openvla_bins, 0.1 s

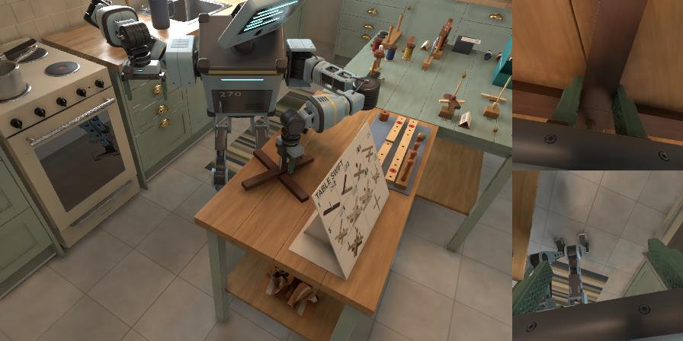R -374 -256 1164, -3 75 67, -100 2 -6, 110. L 120 -12 1303, -3 75 66, 55 57 -62, 33. Base. Camera 1661, 3 -75 -67

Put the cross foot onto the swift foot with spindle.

128 128 128 128 128 128 255 128 130 130 128 128 128 0 128 128 128
